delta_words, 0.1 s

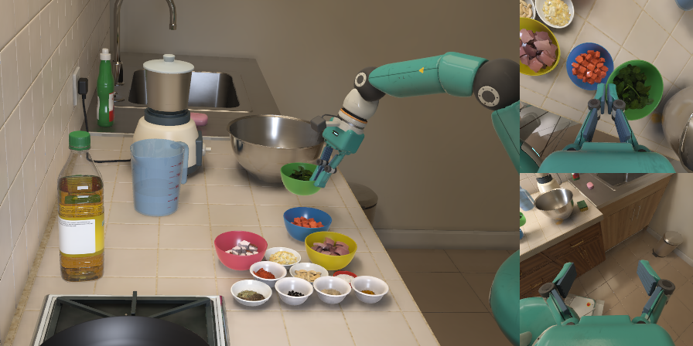R 768 388 1756, -77 52 37, 45 3 90, 96. L 174 576 1404, -37 93 -6, -56 -17 81, 3. Camera 696, 3 38 93, 100 -8 0

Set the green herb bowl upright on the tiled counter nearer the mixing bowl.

R right 0 L right 18 down 21 away 32 tipaway 0 close 3
